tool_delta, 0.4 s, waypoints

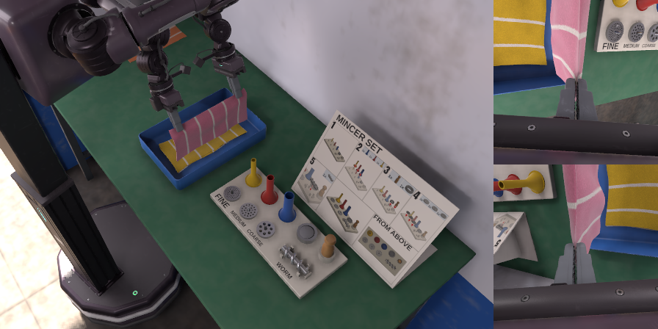R -41 1065 1070, 26 91 -34, -55 42 72, 2. L -214 1068 938, 25 91 -33, 55 -42 -72, 2. Base. Camera 1267, -1 80 60, 100 1 0

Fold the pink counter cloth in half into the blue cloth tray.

R500500500500500500498 L500500500500500500498 B500500500
